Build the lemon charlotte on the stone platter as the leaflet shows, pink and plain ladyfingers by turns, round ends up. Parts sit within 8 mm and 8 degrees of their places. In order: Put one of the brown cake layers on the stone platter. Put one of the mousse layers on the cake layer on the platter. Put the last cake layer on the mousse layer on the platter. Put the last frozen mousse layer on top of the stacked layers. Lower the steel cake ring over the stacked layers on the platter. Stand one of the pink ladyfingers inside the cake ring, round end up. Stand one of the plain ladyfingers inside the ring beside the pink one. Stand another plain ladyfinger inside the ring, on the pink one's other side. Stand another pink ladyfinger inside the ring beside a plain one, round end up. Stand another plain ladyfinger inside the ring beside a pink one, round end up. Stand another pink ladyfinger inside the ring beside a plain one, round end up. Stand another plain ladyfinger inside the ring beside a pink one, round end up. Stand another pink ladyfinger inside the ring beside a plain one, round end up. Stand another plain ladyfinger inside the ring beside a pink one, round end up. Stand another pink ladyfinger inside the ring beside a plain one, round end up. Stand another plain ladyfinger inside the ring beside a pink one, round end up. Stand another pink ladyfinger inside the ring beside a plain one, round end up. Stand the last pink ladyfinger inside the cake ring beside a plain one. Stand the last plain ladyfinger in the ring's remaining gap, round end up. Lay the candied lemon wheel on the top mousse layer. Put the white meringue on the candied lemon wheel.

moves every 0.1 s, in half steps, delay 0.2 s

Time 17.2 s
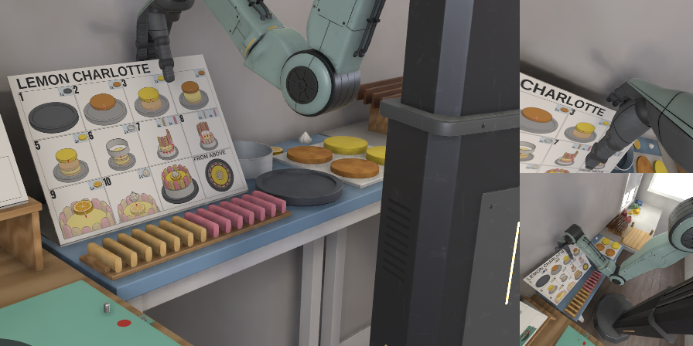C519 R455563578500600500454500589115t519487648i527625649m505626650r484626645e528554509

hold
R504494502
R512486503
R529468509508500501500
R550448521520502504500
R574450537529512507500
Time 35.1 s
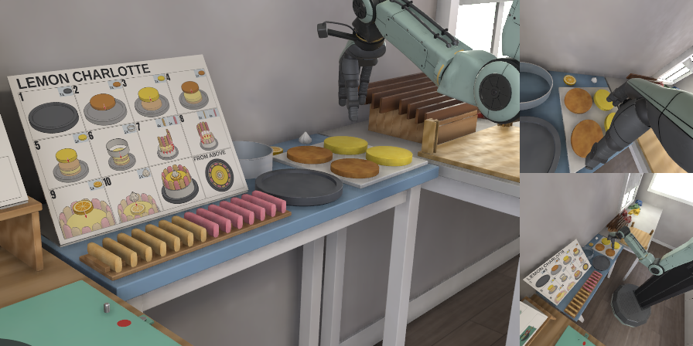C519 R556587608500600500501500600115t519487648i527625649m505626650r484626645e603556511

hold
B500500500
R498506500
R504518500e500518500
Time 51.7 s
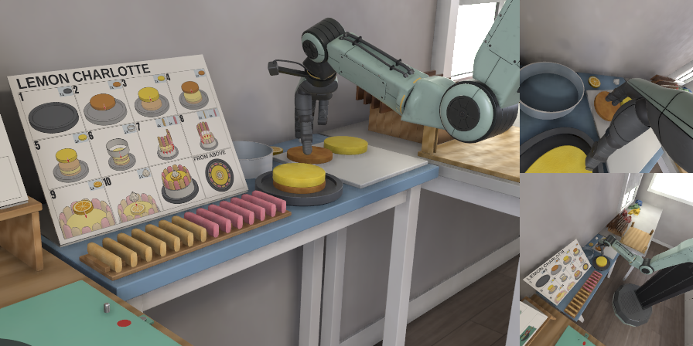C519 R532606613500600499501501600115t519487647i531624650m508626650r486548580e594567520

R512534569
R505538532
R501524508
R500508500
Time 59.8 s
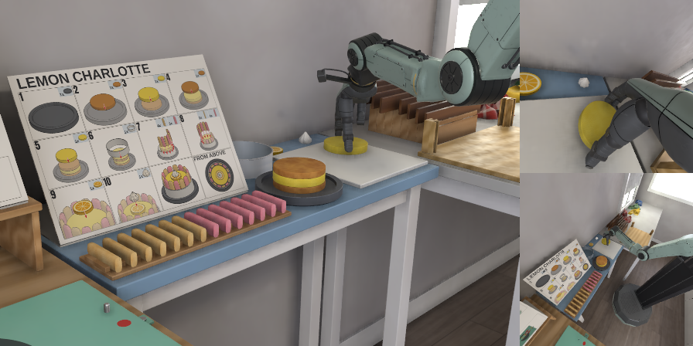C519 R559618652500600500501500600112t520489648i530619650m508622650r486549579e598557544

Ri500496500m500495500
Ri500502500m500495500
Rt500497500m500495500
R500500500i500499500m501500500
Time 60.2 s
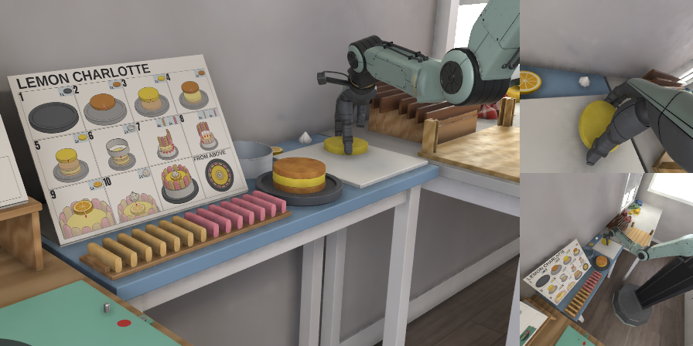C519 R559618653500600500501500600104t520492649i530616650m508616650r486549579e598557544

Rt500503501i500496500m500499500r500500499
R500496500t500508502i500494501m500498500r500500496
R500490500t500511503i500494501m500495500
R500482500m500494500r500500496
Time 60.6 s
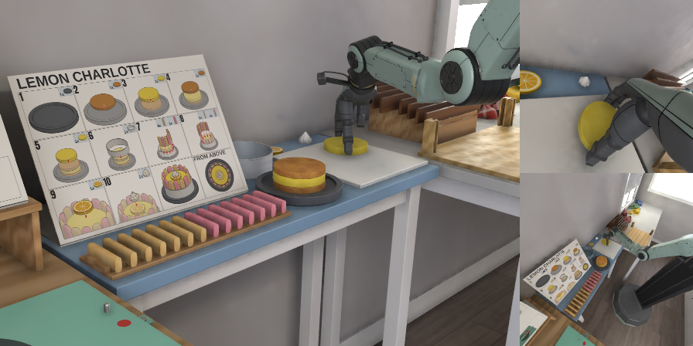C519 R559618653500600500501500600104t520492649i530615650m508615650r486549579e598558544

R497474494t500508502i500495500r500500497
R487464467r500500497
R472456438r500501497
R459462409r500501497
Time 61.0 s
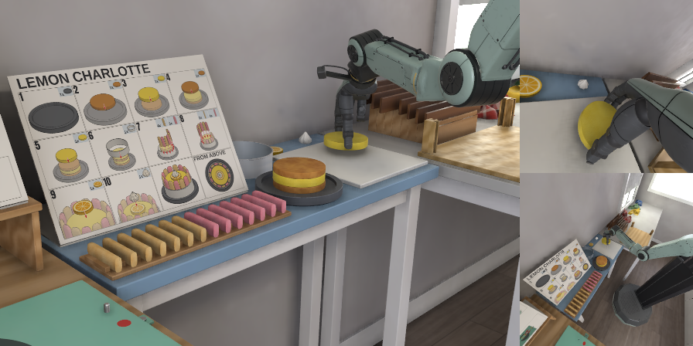C519 R558614651500600500501500600101t520493649i531613650m508614650r486549574e598558543

R452470392
R449476386r500501497
R447478384
R447482384
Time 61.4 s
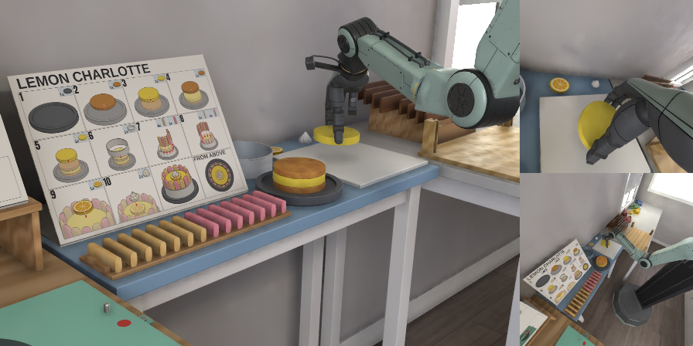C519 R549606631500600501501499600101t520493649i531613650m508613650r486550570e598564531

R447482384r500501499
R447484384
R449486384
R451492388
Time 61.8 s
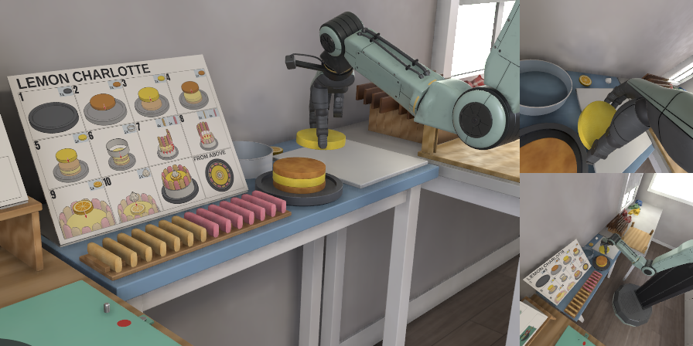C519 R538602606500600501501499600101t520493649i531613650m508613650r486551568e599569517

R454498400
R470512433
R485522465
R493518487
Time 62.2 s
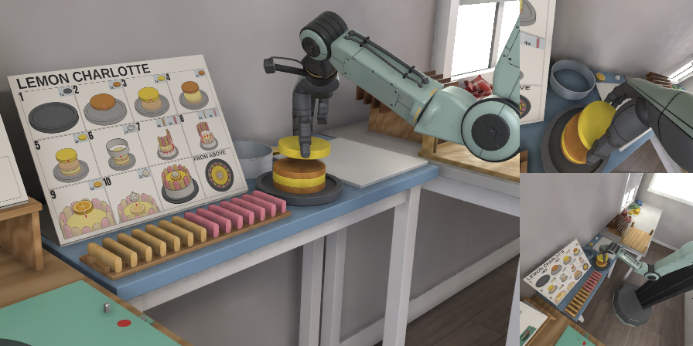C519 R528600584500600501501499600101t520493649i531613650m508613650r486551568e599571508

hold
hold
hold
R500506502
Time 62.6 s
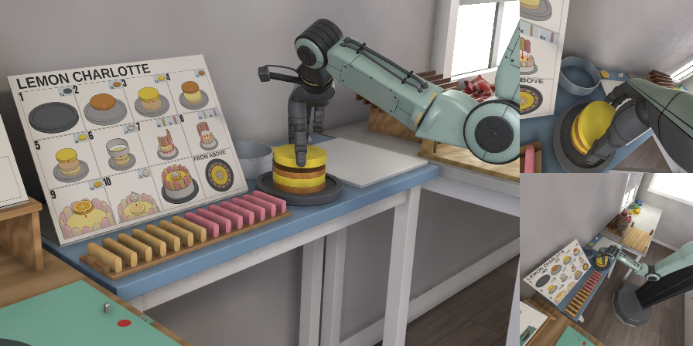C519 R526603581500600500501500600101t520493649i531613650m508613650r486551568e600571506

R501512506
R500512504
R500508502
R500504500
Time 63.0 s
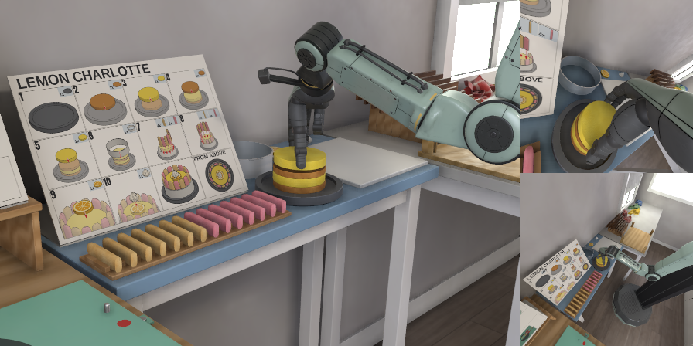C519 R526605582500600500501500600101t520493649i531613650m508613650r486551568e600571506

hold
hold
R500502500t500504501i500498500m500498500
R500504500t500501500i500499500m500499500
Rt500499500i500501500m500501500
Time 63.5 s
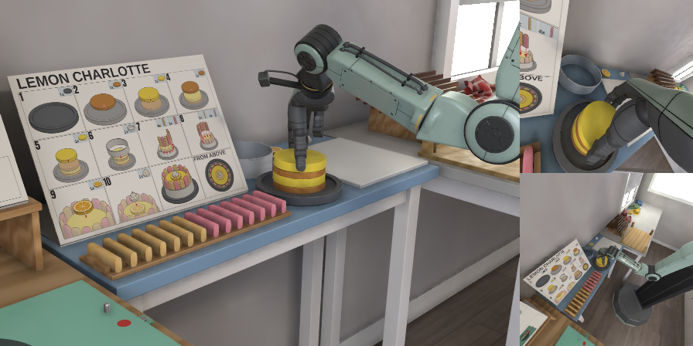C519 R526606582500600500501500600101t520493649i531613650m508613650r486551568e600571506

Rm500501500
Ri500501500m500501500
Rt500499500i500502500m500502500
Rt500498499i500505500m500505500r500500501
Rt500497499i500509500m500510500r500498505
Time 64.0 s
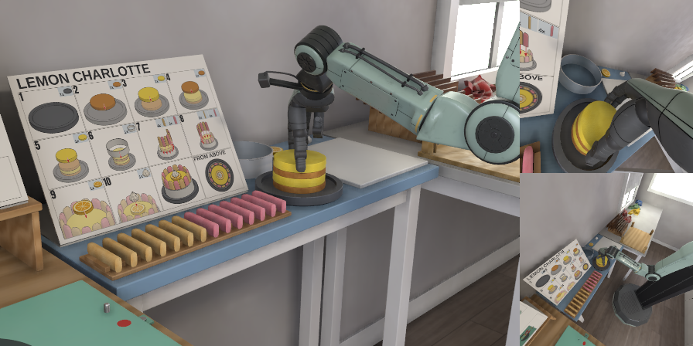C519 R526606582500600500501500600105t520491649i531615650m508615650r486551568e600571506

Rm500509500r500499506
R500498500i500504500r500499506
R500494500t500499500r500499506
R500486500t500499500r500499505
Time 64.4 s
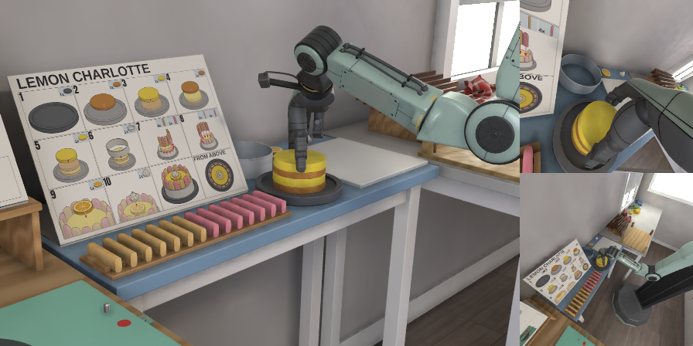C519 R526607582500600500501500600115t520488648i531624649m508625650r486550573e600571506

R500476500r500499504
R500470500
R500468500
R500472500
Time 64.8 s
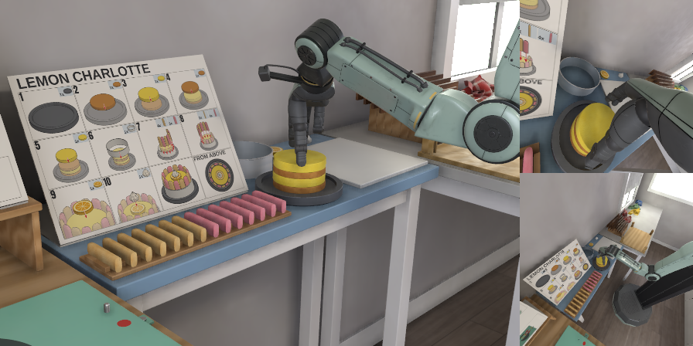C519 R526603582500600500501500600115t520487648i531624650m508626650r486549579e599571507

R500484500
hold
hold
hold
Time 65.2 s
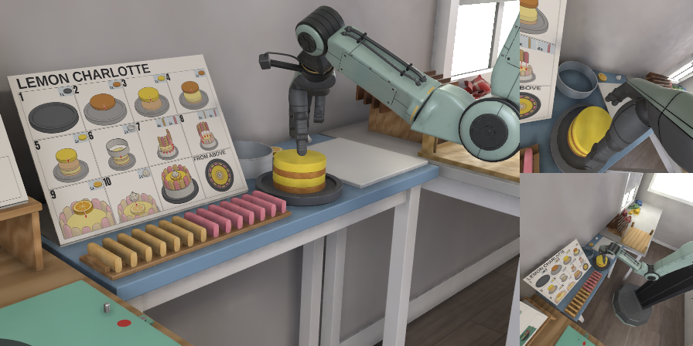C519 R526598582500600500501500600115t520487648i531623650m508626650r486548580e598570507

Rt500499500i500504499
Rt500491497i499512495m500506497r500500507
Rt498482491i498522487m499514491r498511531
Rt500476484i497524482m498523484r496553553
Rt499479483i497519482m497521483r493596536
Rt500488488m498511489r498590508
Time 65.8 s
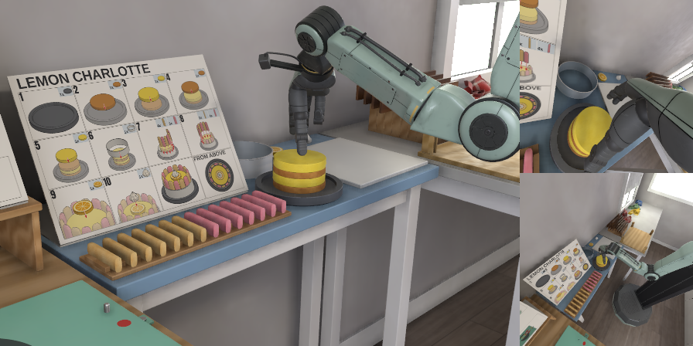C519 R526598582500600500501500600115t519478644i530636644m508632646r487549592e598570508

Rt497495494m499508493r503551488
Rt501498497m500504496r503518490
Rr502507496
R485502515500500502500t502504503i500496504m500495505r500498503
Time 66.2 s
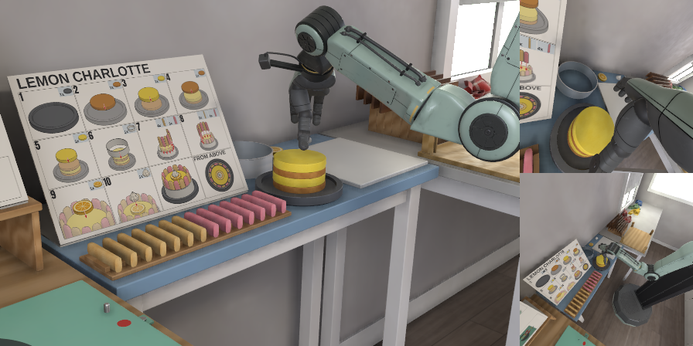C519 R526598582500600500501500600115t518457627i527655627m505653629r482650627e598570508

R460506546503500508500t500506504i500495505m500495505r500496504
R440510570503500512500t500505504i500495505m500495505r500495505
R429512583503502514500t500504505i500495504m500496503r500496504
R424512587504502518500t500502503i500499501m500499501
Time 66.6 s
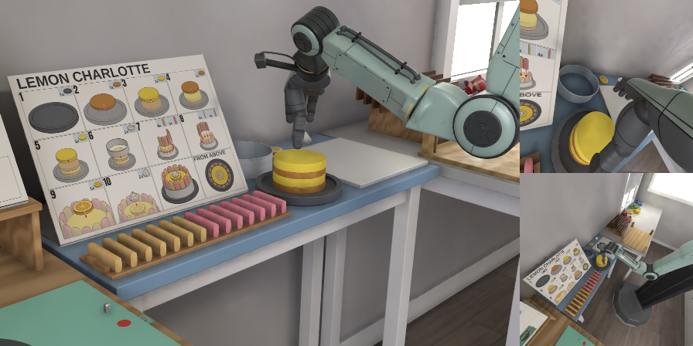C519 R522599587497600501501499600115t520460628i527652630m505651631r484652626e595569510

R424514587504504520500t500507504i500496502m500497501r500498502
R425520579502506520500t500501502i500499501m500499501
R428526569500510520500t500503501i500498501
R444532547500510518500t500506503i500496502m500498501
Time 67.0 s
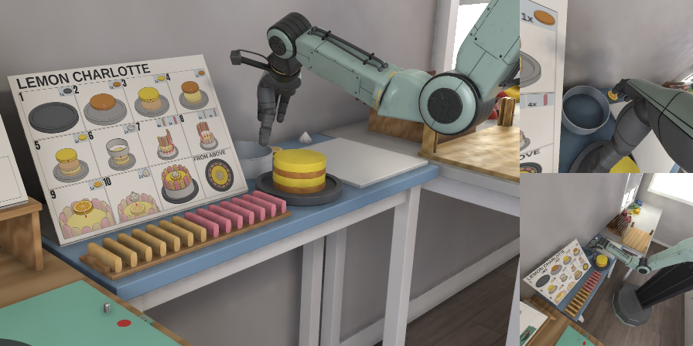C519 R506602605486599502502498600115t519465633i527648633m505648634r484648630e583563522

R470536523501508512500t500498500i500501500m500501500
R488528505501504508500t500500501i500500501m500499500
R498512500t500502502i500498502m500498501
R502502500t500497498i500501499m500501500
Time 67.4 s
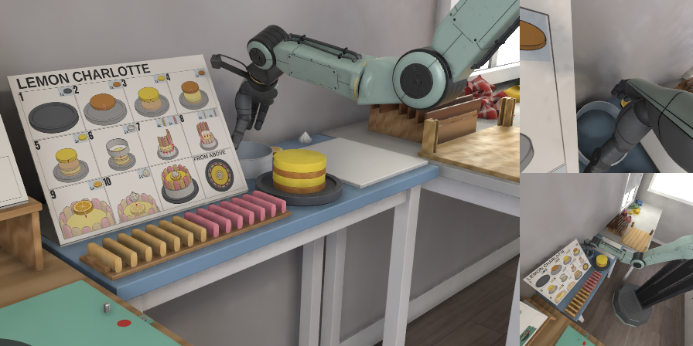C519 R493609616476597502509500600115t520469636i527645635m505646635r484648631e575556530

Rt500496498i501502499m500501500
hold
R500512500
R500530500
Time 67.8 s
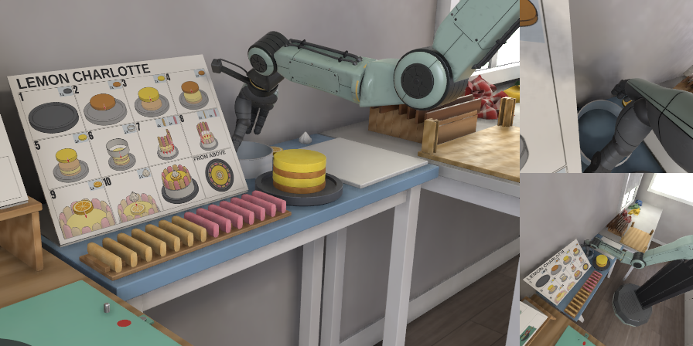C519 R493610616474596502509500600115t519466635i527646634m505647635r484648631e576556530

R500536500
R500530500
R500520500
R500510500
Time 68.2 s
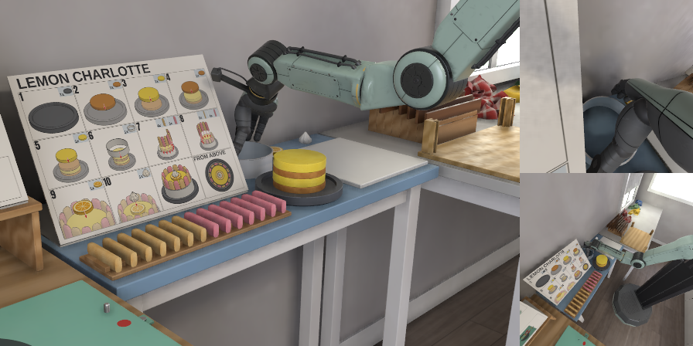C519 R493615616474597502509500600115t520465635i528647634m505647635r484648631e575556530

R500504500
hold
hold
hold
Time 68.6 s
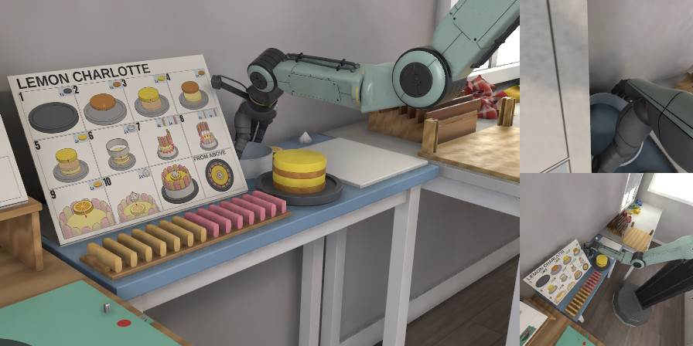C519 R493618617474596502509500600115t520465635i528647634m505647635r484648631e575555530

Rt500504502i500496503m500497503r500496503
Rt500506503i500494505m500495504r500495504
Rt500505502i500494504m500495504r500495504
Rt500498499i500494504m500495504r500495504
Rt500495498i500499501m500495504r500495504
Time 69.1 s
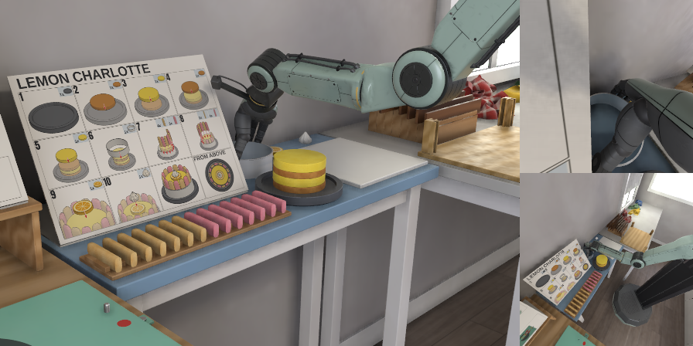C519 R493618617474596502509500600115t520468636i528643637m505644638r484645633e575555530

Rt500497498m500500499r500495504
Rt500503502i499498501m500500499
Rt500509505i499495502m500498500
Rt500512506i500492503m500496501r500498501
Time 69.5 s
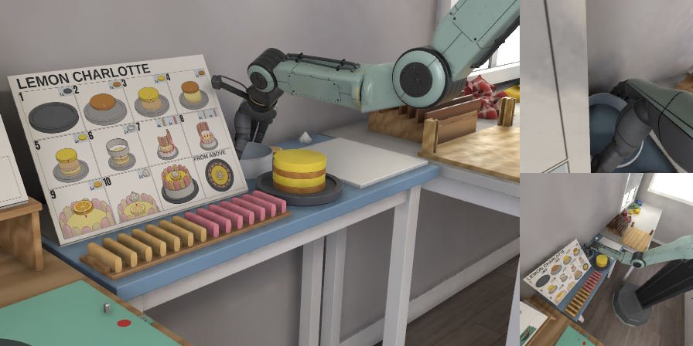C519 R493618617474596502509500600115t520465635i528640640m505640641r484638638e575555530

hold
R500496500t500510504i500491504m500494503r500496502
R500492500
R500480500t500510503i499491504m500494503r500497502
R500466500t500509503r500498501
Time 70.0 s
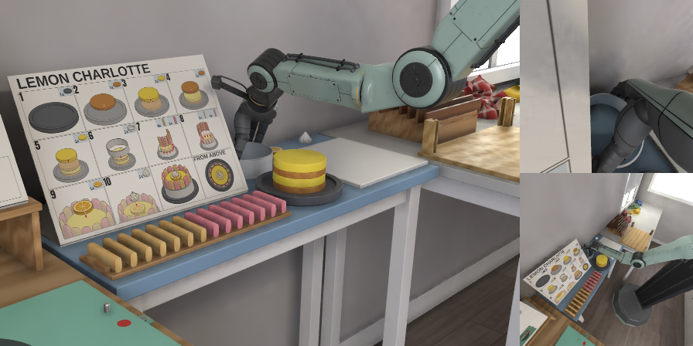C519 R493618617474597502509500600115t520473639i528637641m505638641r484635640e575556530

R509450491500500498500i500490504m500494502
R524434476500498496500t499506503r500497501
R536430458
R547438447500498496500
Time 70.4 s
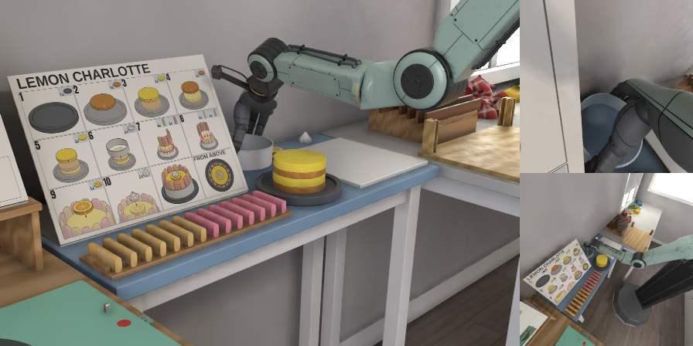C519 R494611616474597502509500600115t521476640i527638641m505638643r484634642e576556529

R555446439t498507502
R562458430
R571468421
R577480417498502500500
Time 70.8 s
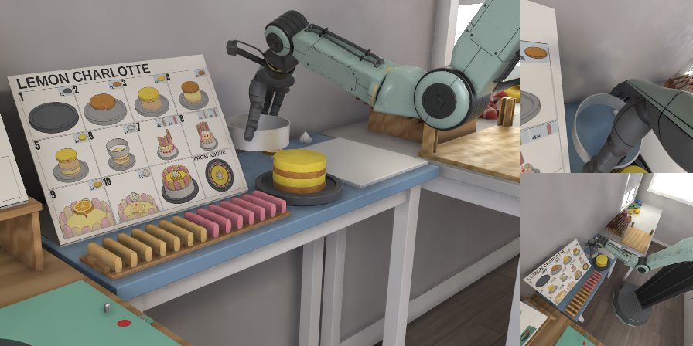C519 R503598605476597503508499600115t520474640i527637642m505637643r484633642e585563521

R579490416498502502500
R564506432498502502500
R536524458
R514526483
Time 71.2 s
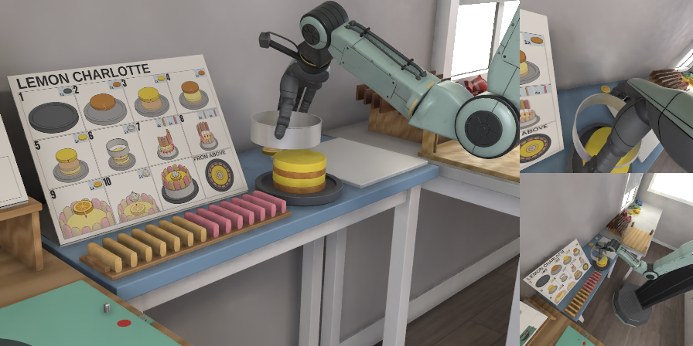C519 R519593587475597503509499600115t520475640i527637642m505637643r484633642e600571508

R504514496t497506502i499489504r501497501
hold
hold
R502498498
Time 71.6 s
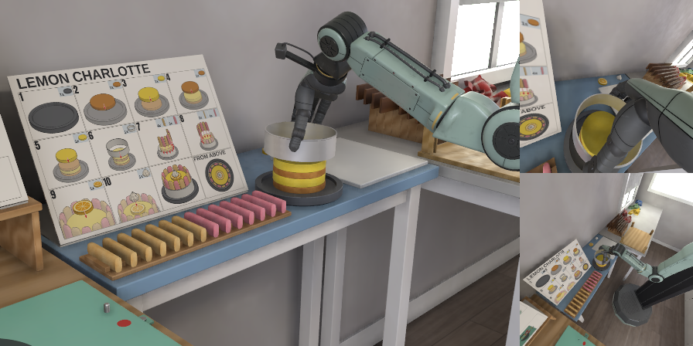C519 R524597582474597503510500600115t520475640i527637642m505637643r484633642e606572503

hold
R500502500
R500512500502500498500
R500524500
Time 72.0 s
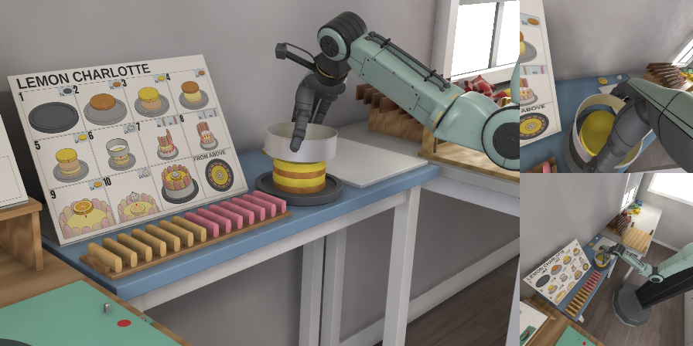C519 R524597581474597502510500600115t520475640i527637642m505637643r484633642e606572503

R500536498502500498500
R500546498
R500548500
R500544500
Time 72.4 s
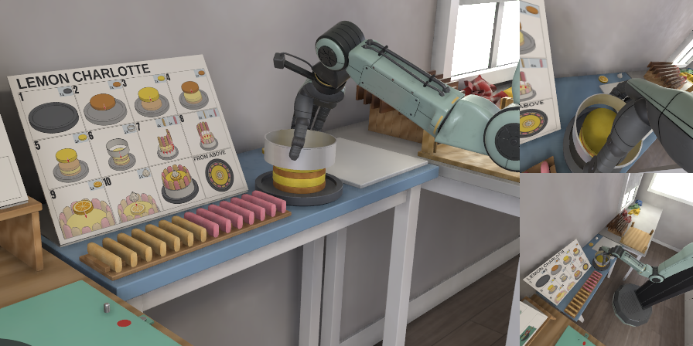C519 R524602582476597503510499600115t520475640i527637642m505637643r484633642e607573502

R502534500
R502524498t498505501m500495501r501496501
R500514500
R500508500
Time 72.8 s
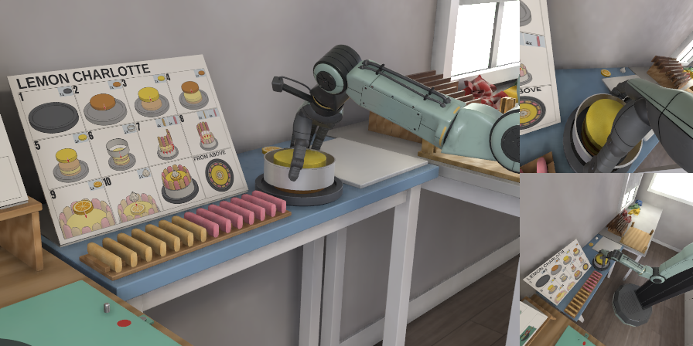C519 R524612582476597503510499600115t519475640i527637642m505637643r484633642e609573501

R500504500
hold
hold
hold
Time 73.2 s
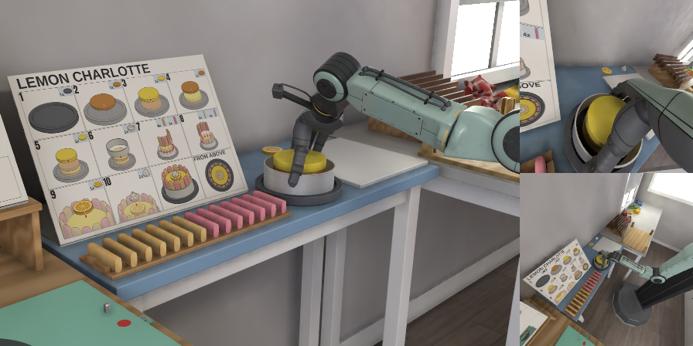C519 R524614582476597504510499600115t520476640i527637642m505638643r484633642e609573501

R500502500t498502502i500494503m500497501r500498501
Rt500499500i500500501m500500501r500500501
R500502500t499500500i500500499m500501500r500501500
Rt501501500i500500499m500501499r500501499
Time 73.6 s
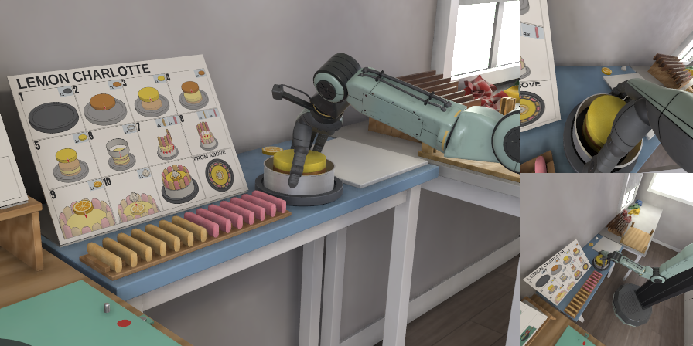C519 R524615582476597504510498600115t520473640i527638642m505638643r484634642e609573501

Rt500500499i500500499m500501498r500501498
Rt504498498i500501499m500501498r500501498
Rt498495497i500504496m500505495r500504497
Rt497490493i499509492m500508493r501508494
Rt496490490m500508493r500513490
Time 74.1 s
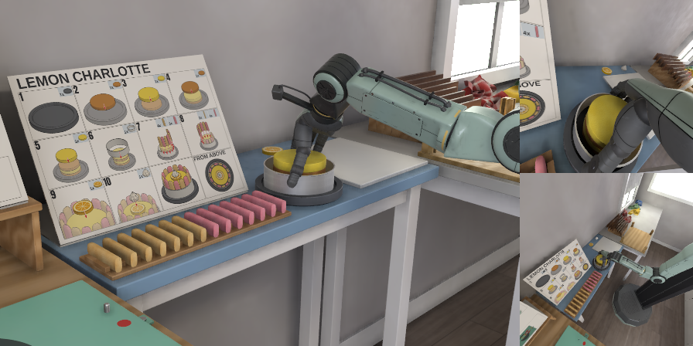C519 R524615581476597503510499600115t523472639i528640639m505640641r484636640e609573501

R500498500t499496494i500505496m500505496
R500492500t500500499
R500484500
R500468500
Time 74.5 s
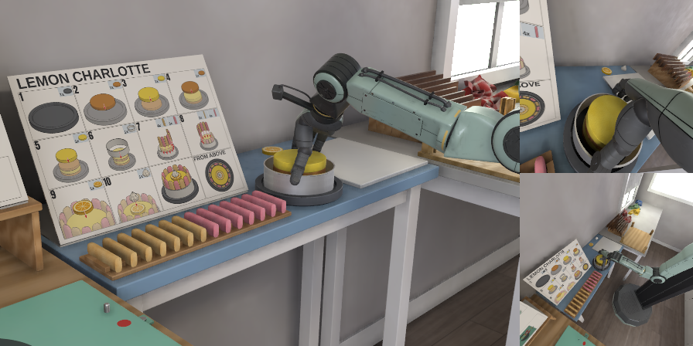C519 R524615582476597504510499600115t518462630i527649632m505649633r484649630e609573501

R500454498t501500501i500500501
R500440498
R500438500
R500460500
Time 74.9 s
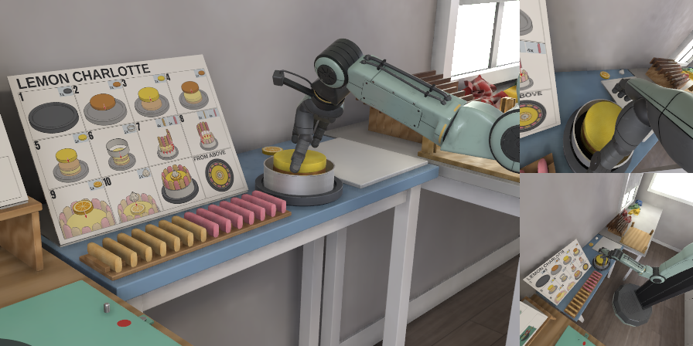C519 R524607581476597504510499599115t519463632i527649632m505649633r484649629e608573501

hold
hold
hold
hold
Rt500502502i499497503m500491503r500498501
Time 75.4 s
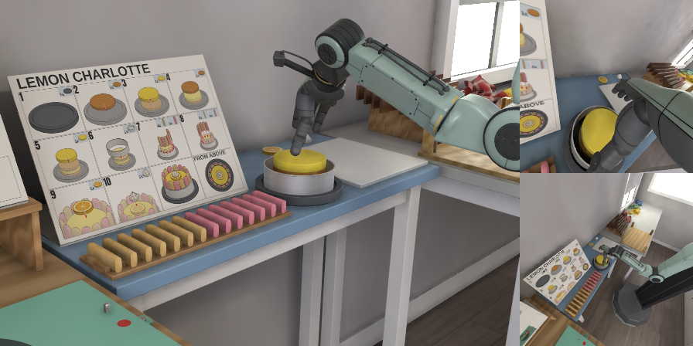C519 R524600581476597504510499600115t520463632i527649633m505649633r484649629e606573502

Rt503508507i496490509m500460505r499472508
Rt499516512i494483512m501420484r500427498
R500498500t498519512i494482511m502423463r502413467
Rt502515508i497486507m502453458r503438448
Rt500508503r503474460
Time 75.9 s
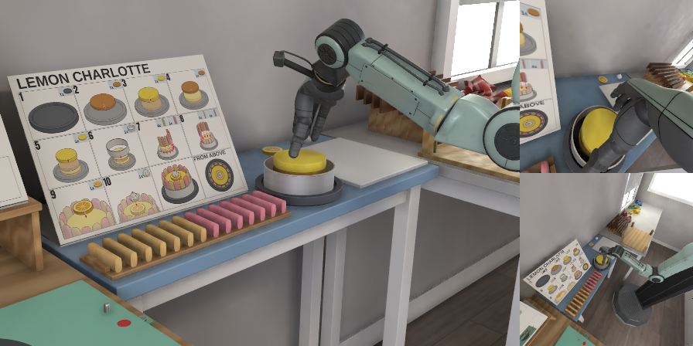C519 R524600581476597504510499600115t520475642i522636643m506582628r483592633e606573502

Rr501494482
Rm501498494r501499492
R498500500500496500500t499504502i499498501r500499495
R486498497498480496500t500507502i499495502r500499497
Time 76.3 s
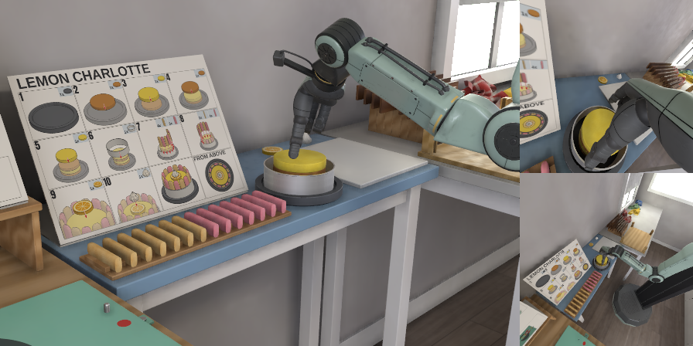C519 R524599581476597504510499600084t520486647i520626648m507554594r486549584e606573503

R473496492493462493500t500510501i499492501
R465496489489450491500t500510500i500490501
R463500487487446489500t500510500i500491500
R462502485487444491500t500509500i500494499
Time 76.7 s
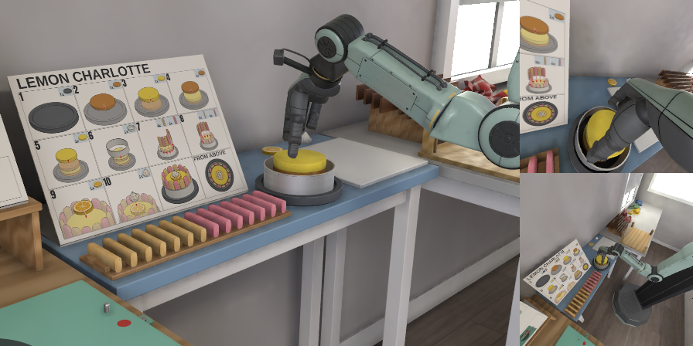C519 R520599580480598496490502599069t519496649i519616651m508553590r486548580e605572504

R466506483487444491500t500510500i500494499
R468506481487444493500t500510500i500492500
R468508481485444493500t500510500i500491500
R468510483486444495500t500509500i500490500
